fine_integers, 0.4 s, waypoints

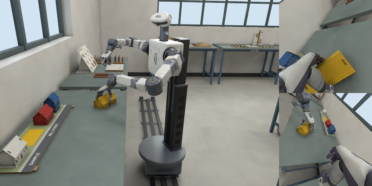R 432 -319 214, 0 0 -100, 83 56 0, 24, tips 16 19 106, 17 74 107, 6 43 74, -9 40 66, -21 39 59. L 546 34 46, 0 0 -100, -59 81 0, 86, tips 15 3 124, 21 -98 125, 4 -98 125, -12 -98 121, -28 -101 104. Base. Camera 918 1499 673, -38 -85 -36, -92 40 2
43186,-31943,21397,14751,27717,-35,2442,1627,1931,10618,1652,7432,10699,644,4313,7395,-948,4000,6627,-2085,3904,5923,54595,3385,4577,-9707,29853,-24,8590,1485,278,12398,2116,-9787,12505,407,-9837,12534,-1248,-9813,12148,-2816,-10129,10384,0,0,0

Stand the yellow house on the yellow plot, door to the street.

43148,-31854,21409,14751,27717,-32,2349,1618,1970,10646,1653,7442,10699,647,4321,7318,-951,4007,6628,-2062,3896,5925,54564,3378,4648,-9829,29806,-29,6976,1441,-914,12474,2112,-9199,12582,407,-9737,12534,-1251,-9616,12151,-2816,-10429,10184,21,45,2
